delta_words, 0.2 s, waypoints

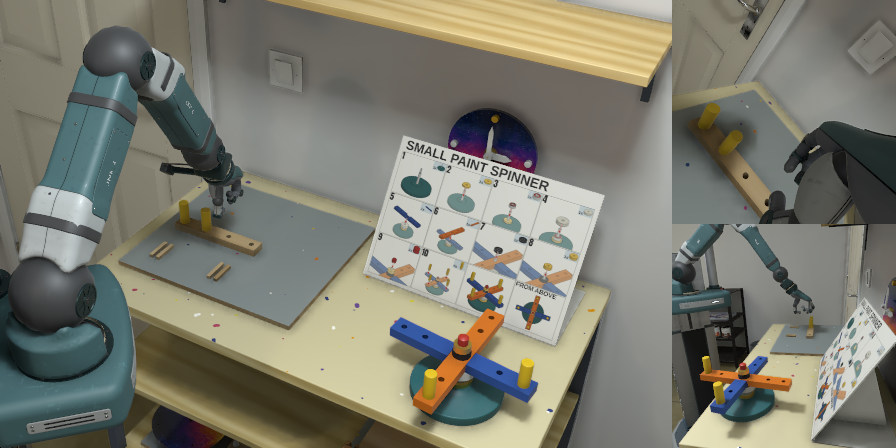R -205 1009 1481, 0 100 -1, 32 1 95, 15, tips 17 26 106, 17 68 107, 6 44 74. Camera 1135, 1 57 82, 100 -2 0

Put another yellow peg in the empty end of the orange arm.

R left 35 down 15 away 42 ccw 4 close 1t500500500i500500500m500500499
